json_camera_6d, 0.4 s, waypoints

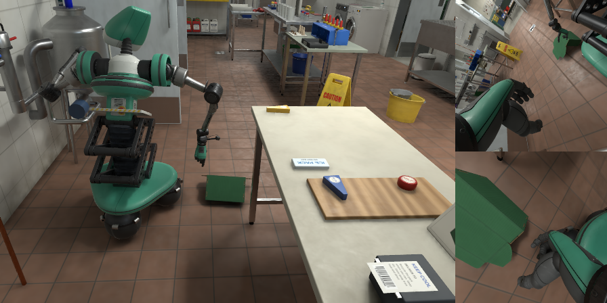R -168 58 2206, -8 46 89, -6 89 -46, 48, tips 15 3 125, 16 89 126, 6 44 74, -10 40 66, -21 39 60. L -822 -479 2147, -7 73 68, -99 3 -13, 52, tips 15 -13 124, 21 -80 125, 4 -80 125, -12 -81 121, -27 -82 110. Base. Camera 1402, 3 -87 -49
{"right": {"position": [-0.168, 0.058, 2.206], "rotation": [0.995, 0.088, 0.042, -0.059, 0.885, -0.461], "gripper": 0.048, "thumb": [0.015, 0.003, 0.125], "index": [0.016, 0.089, 0.126], "middle": [0.006, 0.044, 0.074], "ring": [-0.010, 0.040, 0.066], "little": [-0.021, 0.039, 0.060]}, "left": {"position": [-0.822, -0.479, 2.147], "rotation": [0.115, 0.683, -0.721, -0.991, 0.028, -0.131], "gripper": 0.052, "thumb": [0.015, -0.013, 0.124], "index": [0.021, -0.080, 0.125], "middle": [0.004, -0.080, 0.125], "ring": [-0.012, -0.081, 0.121], "little": [-0.027, -0.082, 0.110]}, "base": [0.000, 0.000, 0.000]}

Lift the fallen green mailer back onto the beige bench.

{"right": {"position": [-0.171, 0.093, 2.224], "rotation": [0.996, 0.078, 0.036, -0.052, 0.884, -0.465], "gripper": 0.028, "thumb": [0.015, 0.019, 0.125], "index": [0.016, 0.079, 0.126], "middle": [0.006, 0.044, 0.074], "ring": [-0.010, 0.040, 0.066], "little": [-0.022, 0.039, 0.060]}, "left": {"position": [-0.822, -0.479, 2.147], "rotation": [0.116, 0.683, -0.721, -0.991, 0.033, -0.129], "gripper": 0.052, "thumb": [0.016, -0.013, 0.124], "index": [0.021, -0.080, 0.125], "middle": [0.004, -0.080, 0.125], "ring": [-0.012, -0.081, 0.121], "little": [-0.027, -0.082, 0.110]}, "base": [0.000, 0.000, 0.001]}
